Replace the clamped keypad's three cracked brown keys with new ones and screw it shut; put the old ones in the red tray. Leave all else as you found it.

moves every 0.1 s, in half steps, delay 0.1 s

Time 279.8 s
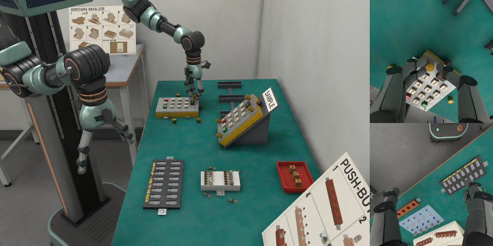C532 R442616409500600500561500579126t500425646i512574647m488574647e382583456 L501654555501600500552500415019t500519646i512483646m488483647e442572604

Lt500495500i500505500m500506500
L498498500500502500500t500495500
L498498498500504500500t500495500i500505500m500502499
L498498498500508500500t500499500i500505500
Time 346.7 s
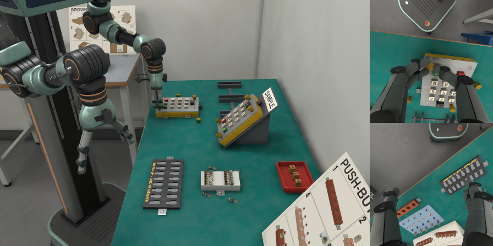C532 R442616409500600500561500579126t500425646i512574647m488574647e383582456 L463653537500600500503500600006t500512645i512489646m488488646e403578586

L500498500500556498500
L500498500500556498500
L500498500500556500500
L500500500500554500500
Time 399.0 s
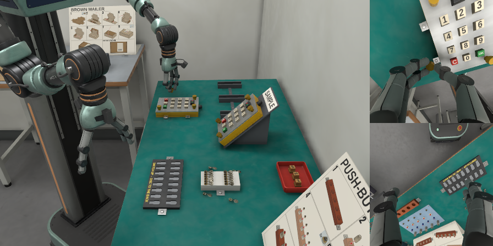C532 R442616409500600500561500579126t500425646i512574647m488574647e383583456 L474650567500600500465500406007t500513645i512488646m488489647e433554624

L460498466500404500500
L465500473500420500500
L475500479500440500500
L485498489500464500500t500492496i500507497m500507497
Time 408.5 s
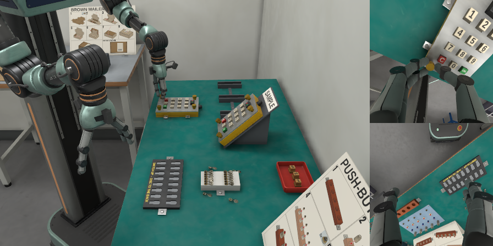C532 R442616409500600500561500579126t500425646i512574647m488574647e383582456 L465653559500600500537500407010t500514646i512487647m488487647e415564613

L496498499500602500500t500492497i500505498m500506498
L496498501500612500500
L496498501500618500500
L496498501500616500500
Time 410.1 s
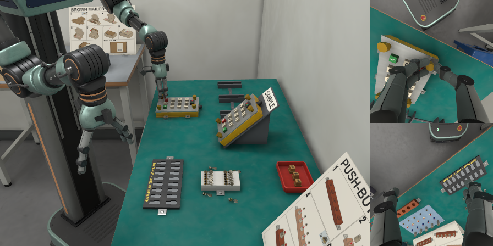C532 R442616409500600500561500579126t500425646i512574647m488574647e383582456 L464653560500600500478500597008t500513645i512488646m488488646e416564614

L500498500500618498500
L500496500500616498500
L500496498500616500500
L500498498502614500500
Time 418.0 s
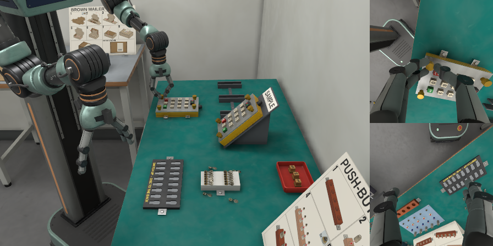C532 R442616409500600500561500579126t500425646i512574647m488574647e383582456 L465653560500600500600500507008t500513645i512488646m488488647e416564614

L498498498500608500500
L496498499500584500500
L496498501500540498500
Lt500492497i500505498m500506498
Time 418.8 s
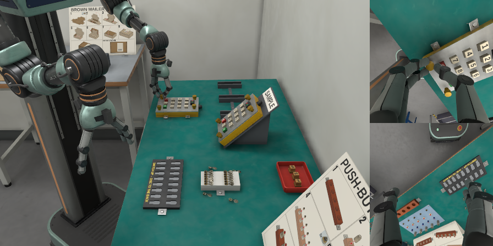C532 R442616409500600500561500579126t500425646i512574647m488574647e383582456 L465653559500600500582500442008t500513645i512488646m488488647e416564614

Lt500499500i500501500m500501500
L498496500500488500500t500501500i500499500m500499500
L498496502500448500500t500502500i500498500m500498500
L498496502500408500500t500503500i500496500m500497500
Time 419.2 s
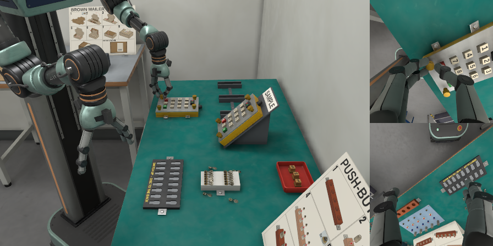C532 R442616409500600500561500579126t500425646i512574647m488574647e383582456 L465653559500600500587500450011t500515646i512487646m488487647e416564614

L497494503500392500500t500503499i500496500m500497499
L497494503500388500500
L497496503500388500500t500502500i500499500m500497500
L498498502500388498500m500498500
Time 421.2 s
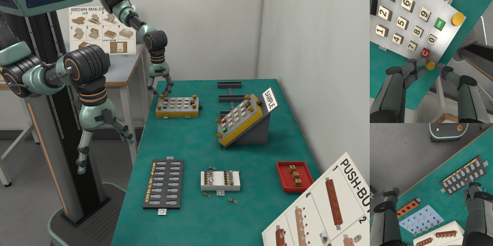C532 R442616409500600500561500579126t500425646i512574647m488574647e383582456 L464652559500600500412500452019t500519646i512482646m488482647e415564614

L500500498500388500500
L500500500500384500500
L500500500500384500500
L500502500500386500500
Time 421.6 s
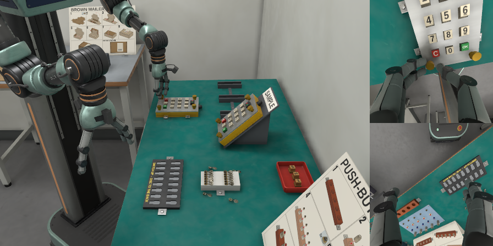C532 R442616409500600500561500579126t500425646i512574647m488574647e383582456 L465653559500600500478500402019t500519646i512482646m488482647e416564614

L498502502500394500500
L498500502500430500500
L498500500500474500500
hold
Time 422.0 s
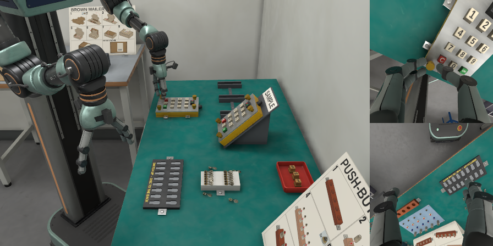C532 R442616409500600500561500579126t500425646i512574647m488574647e383582456 L465653559500600500540500408019t500519646i512482646m488482647e416564614

L498498500
Lt500498500i500501501m500502500
Lt500494500i500504501m500505500
Li500505500m500505500
L498498500500502498500t500494500i500506500m500505500
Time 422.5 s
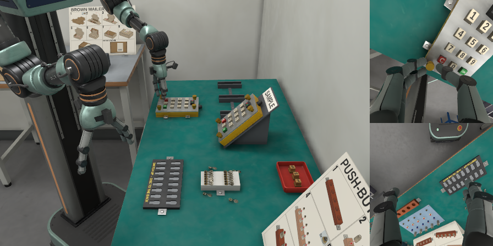C532 R442616409500600500561500579126t500425646i512574647m488574647e383582456 L465653559500600500540500409016t500517646i512483647m488484647e416564614

Lt500499500i500506500m500506500
L496498501500506500500i500506500m500501500
L498498500500512500500t500496498i500502499m500503499
L498500500500542500500t500491497i500503498m500504498
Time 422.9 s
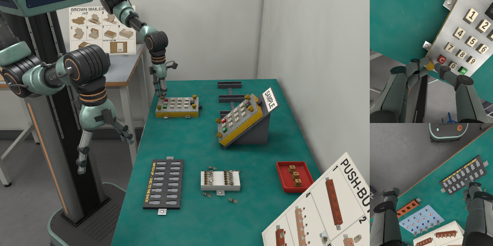C532 R442616409500600500561500579126t500425646i512574647m488574647e383582456 L465653559500600500537500407010t500515646i512488648m488487648e416564614

L498500498502584500500t500490496i500504497
L496498499502610500500m500504498
L496498501500616500500i500505498m500505498
L497498503500616500500i500506498m500507497
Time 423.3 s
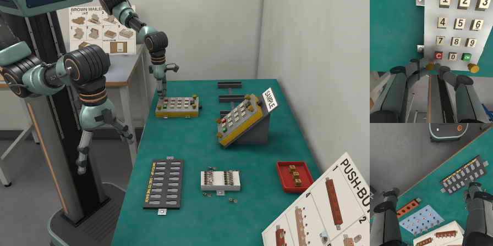C532 R442616409500600500561500579126t500425646i512574647m488574647e383582456 L465653559500600500485500401008t500513646i512488647m488487647e415565613

L497498503500618500500t500491496m500508497
L497498503500618500500
L497498503500618500500
L498498502500618500500
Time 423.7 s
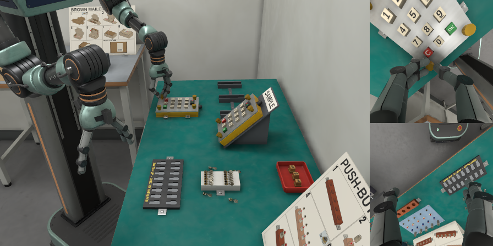C532 R442616409500600500561500579126t500425646i512574647m488574647e383582456 L464653559500600500415500448008t500513646i512488647m488487647e415564613

L498498502500616500500
L498498502500618500500
L498498502500614498500
L500498502500618500500
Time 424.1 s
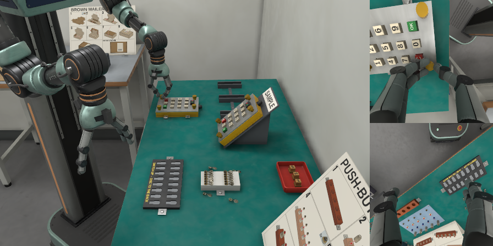C532 R442616409500600500561500579126t500425646i512574647m488574647e383582456 L464653560500600500405500532008t500513645i512488647m488488647e415564614

L500498502500616500500
L500498502500618500500
L500498500500616500500
L500498500500616500500
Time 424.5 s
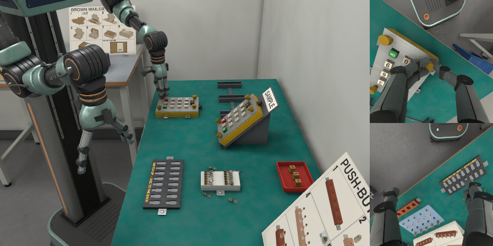C532 R442616409500600500561500579126t500425646i512574647m488574647e383582456 L464653560500600500464500593007t500512645i512488647m488488647e416563615

L500496500500618500500
L500496500502618498500
L500498498502616498500
L500498498500614500500
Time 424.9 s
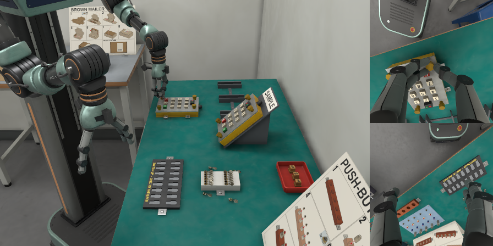C532 R442616409500600500561500579126t500425646i512574647m488574647e383582456 L465653560500600500549500587007t500512645i512488647m488487647e416563615

L500498498500614502500
L500498498500612500500
L498496498500610500500
L498496498500610500500
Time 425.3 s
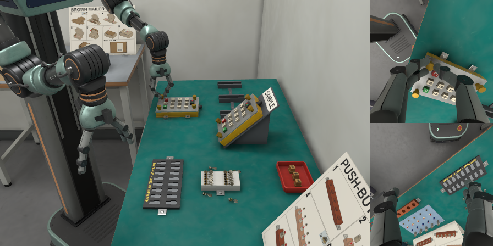C532 R442616409500600500561500579126t500425646i512574647m488574647e383582456 L465653560500600500598500521007t500512645i512488647m488487647e416564614

L497498497500610498500
L496498499500592498500
L496496499500546500500
hold
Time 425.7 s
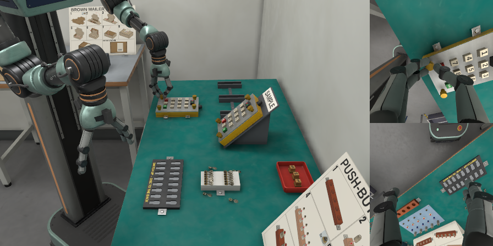C532 R442616409500600500561500579126t500425646i512574647m488574647e383582456 L465653559500600500585499447007t500512645i512488647m488488647e416564614

hold
hold
hold
Lt500493498m500505498
L498498500500492500500t500497499i500502499m500502499
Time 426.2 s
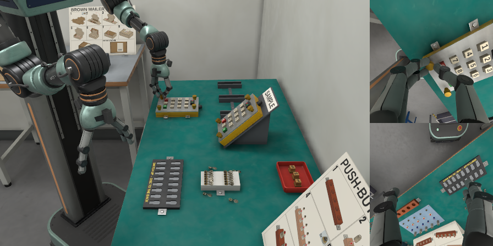C532 R442616409500600500561500579126t500425646i512574647m488574647e383583456 L465653559500600500582500443007t500513645i512488647m488488647e416564614

L498496502500452500500t500501500i500499500m500499500
L498494502500412500500t500502500i500498500m500498500
L497494503500392500500t500503500i500496500m500497500
L497494503500388500500t500504500i500495500m500496500
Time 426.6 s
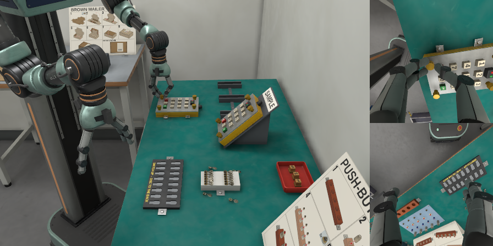C532 R442616409500600500561500579126t500425646i512574647m488574647e383582456 L465653559500600500599500484011t500515646i512487647m488486647e417564614

L498496502500388500500i500496500
L498498502500386500500m500498500
L496498501500388500500
L496498501500388500500
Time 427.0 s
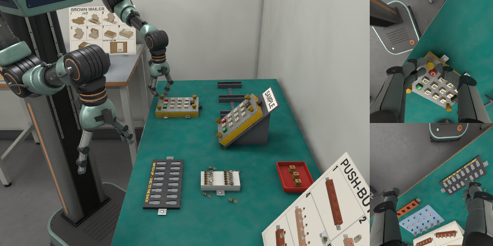C532 R442616409500600500561500579126t500425646i512574647m488574647e383582456 L465652560500600500578500563019t500518646i512483647m488482647e417563615

L496498501500390500500
L496498501500388500500
L496498501500390500500
L496498501500388500500
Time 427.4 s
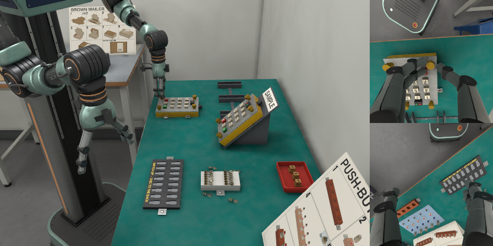C532 R442616409500600500561500579126t500425646i512574647m488574647e383582456 L465652560500600500506500600019t500518646i512483647m488482647e417563615

L496498499500386500500
L496498499500386500500
L496498499500388498500
L496498499500388498500
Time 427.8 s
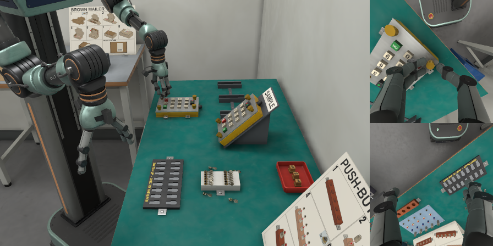C532 R442616409500600500561500579126t500425646i512574647m488574647e383582456 L464652560500600500429500571019t500518646i512483647m488482647e416563615

L497500497500386500500
L497500497498388500500
L498498498498390500500
L500498500500390500500
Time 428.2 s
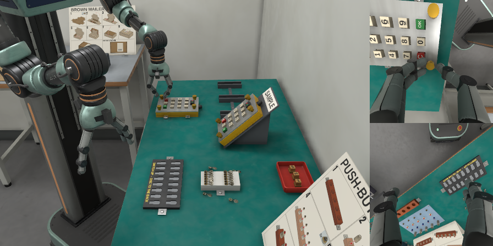C532 R442616409500600500561500579126t500425646i512574647m488574647e383582456 L464653559500600500400500495019t500518646i512483647m488482647e415564614

L500498498500386500500
L500498498500386500500
L500498498500386500500
L500500500500388498500
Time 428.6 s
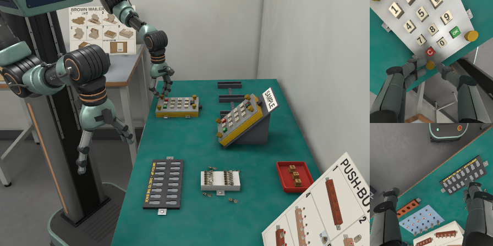C532 R442616409500600500561500579126t500425646i512574647m488574647e383582456 L465652559500600500438500422019t500518646i512483647m488482647e416564614

L500502500500384498500
L498502502500384500500
L500500502500390500500
L500500502500426500500
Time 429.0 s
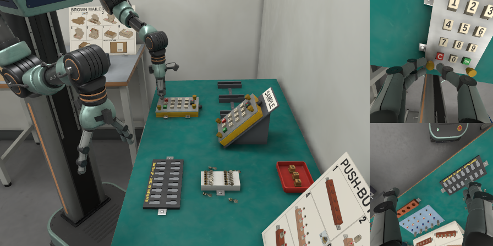C532 R442616409500600500561500579126t500425646i512574647m488574647e383582456 L465653559500600500528500404019t500518646i512483647m488482647e416564614

L498500500
L498498500500494500500
hold
hold
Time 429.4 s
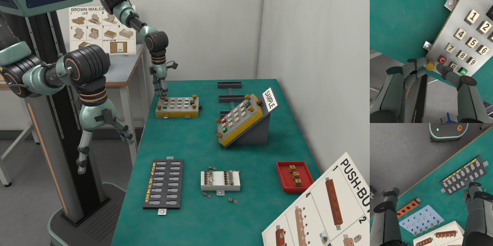C532 R442616409500600500561500579126t500425646i512574647m488574647e383582456 L465653559500600500541500409019t500518646i512483647m488482647e416564614

L496500499500502500500t500496500i500503500m500503500
Lt500493500i500505500m500506500
L498498500500502500500i500505500
L498498500500504500500t500494500i500505500m500506500
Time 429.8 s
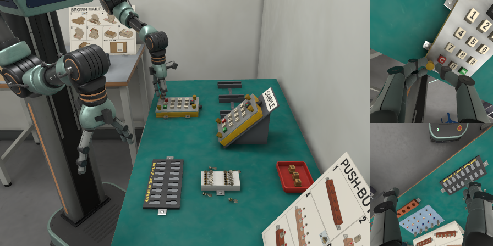C532 R442616409500600500561500579126t500425646i512574647m488574647e383582456 L465653559500600500540500408012t500514646i512485647m488485647e415565613

L498498500500508498500t500499499i500506499m500501499
L498498500500516498500t500495498i500503499m500504499
L496498501500552500500t500491496i500505498m500507497
L496498501500592500500t500486494i500508496m500510496
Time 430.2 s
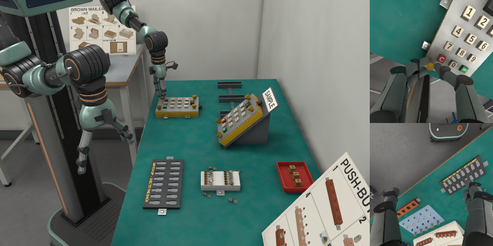C532 R442616409500600500561500579126t500425646i512574647m488574647e383582456 L465653559501600500529500404009t500514646i512488647m488487647e415564613

L496498501500608500500t500487495i500507497m500508497
L496498501500612500500t500488495i500507497m500509497
L496498501502612500500t500487494i500507497m500510496
L497498503502612500500
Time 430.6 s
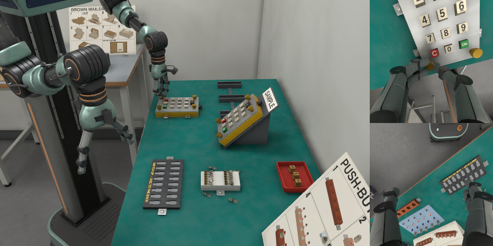C532 R442616409500600500561500579126t500425646i512574647m488574647e383582456 L464653559500600500451500413007t500512646i512489646m488488647e415564614

L497498503500612500500
L497498503500612500500
L498498502500614500500
L498498502500612500500
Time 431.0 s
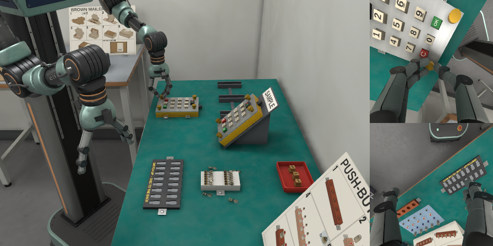C532 R442616409500600500561500579126t500425646i512574647m488574647e383582456 L464653559500600500402500479007t500512646i512488646m488488647e415564613

L498498502500612500500
L500498502500614500500
L500498502500612500500
L500498502500612500500
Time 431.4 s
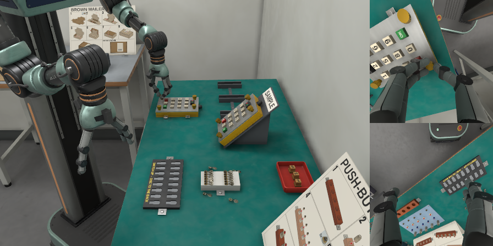C532 R442616409500600500561500579126t500425646i512574647m488574647e383582456 L464653560500600500419500559007t500512646i512488646m488488647e415564614

L500498500500614500500
L500498500500610500500
L500498500500588500500
L500498500500570500500
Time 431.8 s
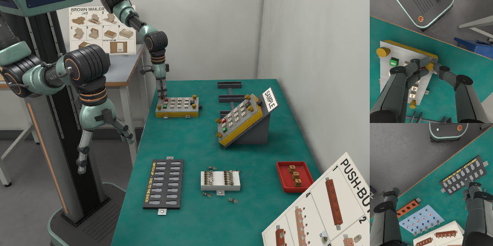C532 R442616409500600500561500579126t500425646i512574647m488574647e383582456 L464653560500600500487500599007t500512646i512488646m488488647e416563615

L500498498500558500500
L500498498500556500500
L498498498500554498500
L498498498500554498500
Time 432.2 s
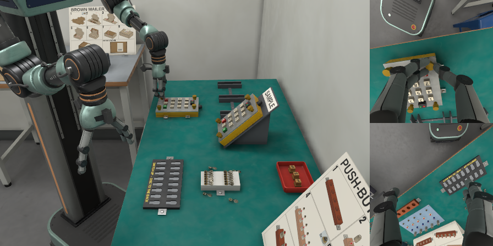C532 R442616409500600500561500579126t500425646i512574647m488574647e383582456 L465653560500600500531500595007t500512646i512488646m488488647e416564615

L498498498500556500500
L498498498500554500500
L498498498500556500500
L498496498500556500500
